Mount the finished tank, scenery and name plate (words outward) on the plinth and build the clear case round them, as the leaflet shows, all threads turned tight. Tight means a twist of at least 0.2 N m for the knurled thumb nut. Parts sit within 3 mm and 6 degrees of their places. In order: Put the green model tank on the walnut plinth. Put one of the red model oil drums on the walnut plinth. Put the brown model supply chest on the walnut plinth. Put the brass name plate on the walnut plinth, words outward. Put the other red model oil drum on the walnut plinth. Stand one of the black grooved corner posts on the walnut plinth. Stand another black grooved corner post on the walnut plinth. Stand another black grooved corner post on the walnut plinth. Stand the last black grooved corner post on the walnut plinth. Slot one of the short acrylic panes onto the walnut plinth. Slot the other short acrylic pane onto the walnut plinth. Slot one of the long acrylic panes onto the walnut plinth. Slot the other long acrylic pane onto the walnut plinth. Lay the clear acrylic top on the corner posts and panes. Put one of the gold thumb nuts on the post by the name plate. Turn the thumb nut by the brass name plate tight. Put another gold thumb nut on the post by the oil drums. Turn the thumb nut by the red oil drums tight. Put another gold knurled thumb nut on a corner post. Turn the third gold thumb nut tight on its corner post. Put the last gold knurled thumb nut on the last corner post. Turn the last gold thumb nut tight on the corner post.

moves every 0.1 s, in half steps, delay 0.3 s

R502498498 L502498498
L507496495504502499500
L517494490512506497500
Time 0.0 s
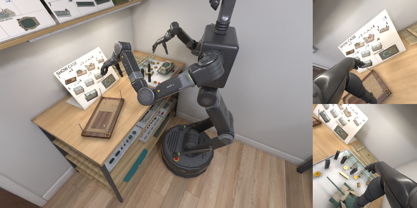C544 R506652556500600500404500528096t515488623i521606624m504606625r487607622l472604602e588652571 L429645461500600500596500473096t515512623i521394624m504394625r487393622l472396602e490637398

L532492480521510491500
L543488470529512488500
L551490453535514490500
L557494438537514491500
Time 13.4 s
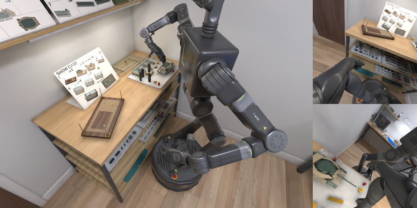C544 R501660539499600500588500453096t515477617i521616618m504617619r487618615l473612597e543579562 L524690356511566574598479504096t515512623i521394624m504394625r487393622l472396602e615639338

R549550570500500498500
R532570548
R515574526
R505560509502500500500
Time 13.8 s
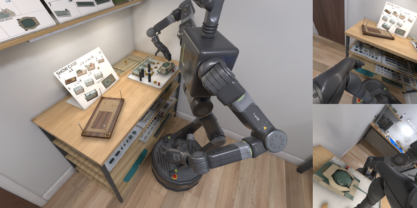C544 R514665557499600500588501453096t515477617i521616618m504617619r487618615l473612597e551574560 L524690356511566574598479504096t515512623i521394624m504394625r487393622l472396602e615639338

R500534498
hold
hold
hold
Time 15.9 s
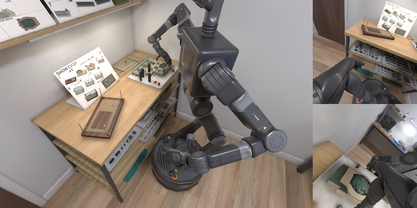C544 R515681565500600500588500453096t515477617i521616618m504617619r487618615l473612597e543580562 L524690357511566574598479504096t515512623i521394624m504394625r487393622l472396602e615639338

R500516498
R500536500
R500544498
R500542498
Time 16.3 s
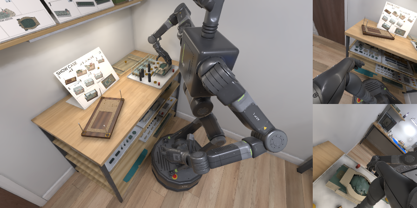C544 R515681565500600500588500453096t515477617i521616618m504617619r487618615l473612597e544580562 L524690356511566574598479504096t515512623i521394624m504394625r487393622l472396602e615639338

R500536498
R498534498
R498528496
R500522498
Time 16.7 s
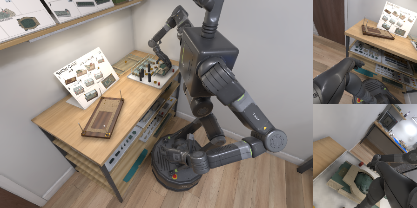C544 R515691565500600500588500453096t515477617i521616618m504617619r487618615l473612597e538585562 L524690356511566574598479504096t515512623i521394624m504394625r487393622l472396602e615639338

R498512498
R498504498
hold
R500498498
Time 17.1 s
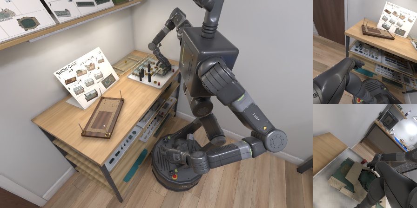C544 R515695565500600500588500453096t515477617i521616618m504617619r487618615l473612597e536587562 L524690356511566574598479504096t515512623i521394624m504394625r487393622l472396602e615639338

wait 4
R500498498
hold
hold
Rt500505503i500495503m500496503r500495503l499490507
hold
Ri500495503m500495503r500495503
Rt500502501i500496503m500495503r500496503l500496502
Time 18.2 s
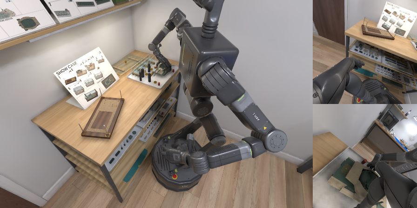C544 R515696565500600500588500453096t515477617i521616618m504617619r487618615l473612597e536588562 L524690356511566574598479504096t515512623i521394624m504394625r487393622l472396602e615639338

Rt500502501i500496503m500495503r500496503l501496502
Rt500505503i500494503m500495503r500495503
Rt500505503i500493503m500495502r500494502l500502499
Rt500506503i500498501m500495501r500494501l500501500
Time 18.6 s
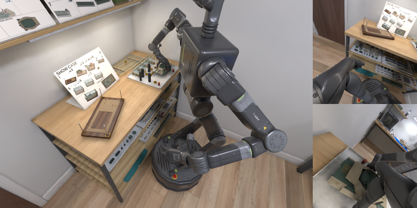C544 R515696565500600500588500453096t515482620i521611622m504611623r488611619l472601604e536588562 L524690356511566574598479504096t515512623i521394624m504394625r487393622l472396602e615639338

Rt500502501m500495500r500495500l500498501
Rm500495500r500495500l500497501
Rm500495500r499500500l500496502
Rm500494500r500501500l500499500
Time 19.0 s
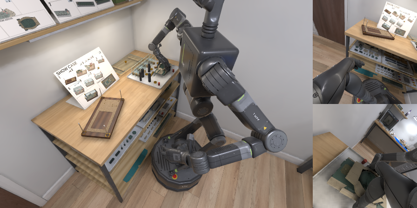C544 R515696565500600500588500453096t515484622i521607624m504605625r488604622l472600604e536588562 L524690356511566574598479504096t515512623i521394624m504394625r487393622l472396602e615639338

Rt500508502i500496501m500499500r500499500l500502499
R498498498t500520505i500491503m500497501l500503499
Rt500531506i500486504m500493501r500496501
Rt500532505i500485504m500490501r500495501l500501500
Ri500483504r500494501
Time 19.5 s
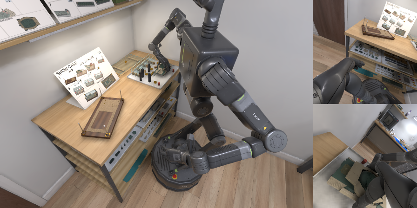C544 R515696565500600500588500453096t516486622i521605624m504601625r487603621l472596606e536588562 L524690356511566574598479504096t515512623i521394624m504394625r487393622l472396602e615639338

hold
Rl500501499
Rt499531504
hold
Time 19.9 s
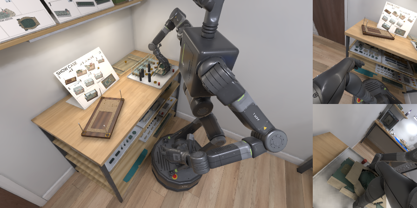C544 R515696565500600500588500453096t515488623i521604625m504600626r487602621l473597606e536587562 L524690356511566574598479504096t515512623i521394624m504394625r487393622l472396602e615639338

R500496498
R500488498
R498472498
R498436498
R498402498
R500382498e562448494
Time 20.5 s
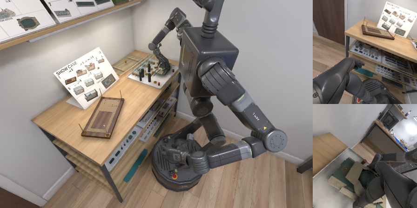C544 R516695565500600500588500453096t516488623i521604625m504600626r487602621l473597606e536587562 L524690356511566574598479504096t515512623i521394624m504394625r487393622l472396602e615639338

R497382494e560458492
R483400474500510500500
R466422454500524498500
R453458433500534498500t498530504i500486503r501494501l499502499
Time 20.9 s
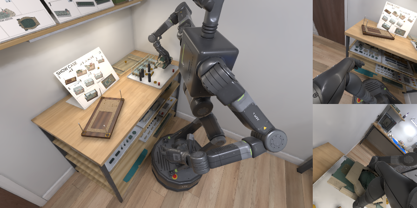C544 R516675565500600500588500453096t516488623i521604625m504600626r487602621l473597606e545578561 L524690356511566574598479504096t515512623i521394624m504394625r487393622l472396602e615639338

R446482422500538500500
R443496418500540500500
R445498418500540500500
R445498418500540500500
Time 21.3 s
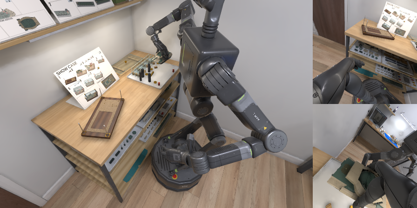C544 R508662553500600500577500436096t516488623i521604625m504600626r488602621l472597606e550576561 L524690356511566574598479504096t515512623i521394624m504394625r487393622l472396602e615639338

R447496418500540500500
R445498418498540500500
R445498418498542502500t497529504l500501500
R443498416498542502500
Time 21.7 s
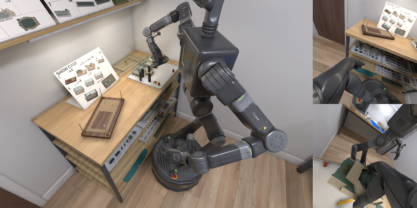C544 R498663539501600501559500420096t515488623i521604625m504600626r488602621l472597606e547578561 L524690356511566574598479504096t515512623i521394624m504394625r487393622l472396602e615639338

R445496418500540500500
R445496418500540500500
R445498418500540502500
R445498418500540502500
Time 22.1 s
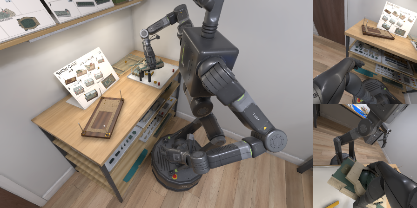C544 R486662521501600500531500405096t514488623i521604625m504601626r488603621l472598606e541582562 L524690356511566574598479504096t515512623i521394624m504394625r487393622l472396602e615639338

R445498416500542500500
R443498418498542500500
R445498418498540502500
R445498418500540502500
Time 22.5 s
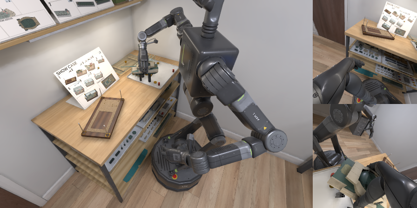C544 R477662507501600501507501400096t514488623i521604625m504601626r488603621l472598606e536586562 L524690356511566574598479504096t515512623i521394624m504394625r487393622l472396602e615639338

R445498418500540502500t500528504r500493502
R445498418500540502500
R446496420500540502500
R445496418500540500500
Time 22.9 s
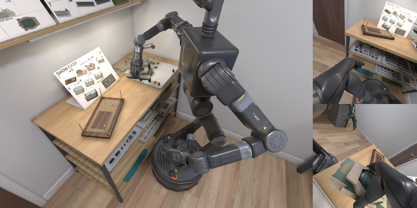C544 R467662490501600500478501402096t514488623i521604625m504601626r488603621l472598606e527592561 L524690356511566574598479504096t515512623i521394624m504394625r487393622l472396602e615639338

R443498418500542500500e427538467
R443498418500542502500
R446498420500542502500
R445498418500540502500
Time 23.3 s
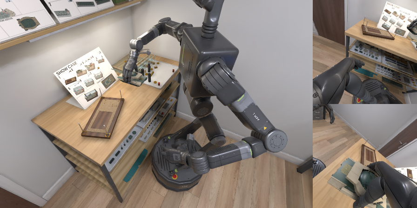C544 R456662474501600500452501412096t515488623i521604625m504601626r487603622l472598606e515600556 L524690356511566574598479504096t515512623i521394624m504394625r487393622l472396602e615639338

R444500420500540500500
R444500420502542500500
R443500418502542500500
R446498420500542502500
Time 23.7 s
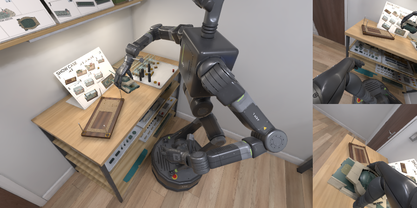C544 R445662458501600500430500429096t515488623i521604625m504601626r487602622l472598606e499609547 L524690356511566574598479504096t515512623i521394624m504394625r487393622l472396602e615639338

R444498420500542502500
R446498420500540502500
R446500420502540500500e445516396
R446500420502540500500e450508389
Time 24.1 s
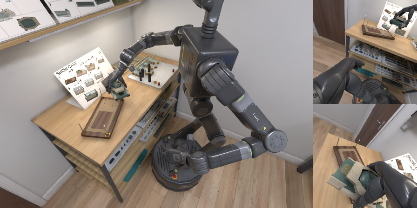C544 R435662442501600499412501452096t515488623i521604625m504601626r487603622l472598606e485617530 L524690356511566574598479504096t515512623i521394624m504394625r487393622l472396602e616639338

R446498420502540502500e457504386
R446500420500540502500e465504381
R448504424500540500500e473500382
R453528433500536500500
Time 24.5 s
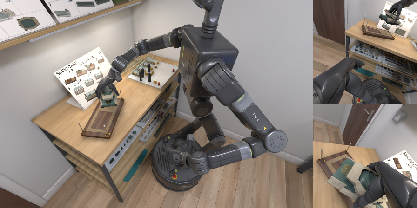C544 R424662425501600500402501478096t515488623i521604625m504601626r487603622l472598606e473621509 L524690356511566575598479504096t515512623i521394624m504394625r487393622l472396602e615639338

R463556446500530502500
R478590471500518502500t499527504i499487503m501490500r500494501
R491606493
R499596506
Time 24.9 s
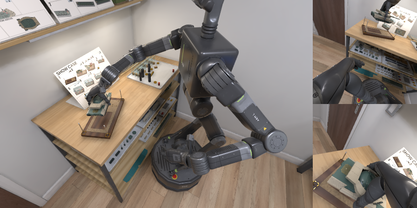C544 R413667409501600499400501506096t515488623i521604625m504601626r487603622l472598606e468623481 L524690356511566575598479504096t515512623i521394624m504394625r487393622l472396602e616639338

R501572506e513524492
R501538504
R500514502
hold
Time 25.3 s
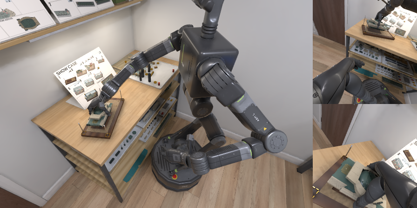C544 R412686408500600499400500510096t515488623i520604625m504600626r487602622l472598606e472630477 L524690356511566575598479504096t515512623i521394624m504394625r487393622l472396602e616639339

hold
hold
hold
hold
R501500506
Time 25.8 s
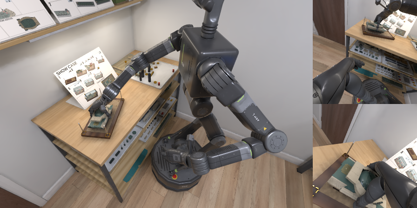C544 R412688408500600499400500509096t515488623i520604625m504600626r487602622l472598606e472630477 L524690356511566575598479504096t515512623i521394624m504394625r487393622l472396602e615639339

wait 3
R498498502
R498500502502500500500
R498504502
R498506502502500498500
R498508502
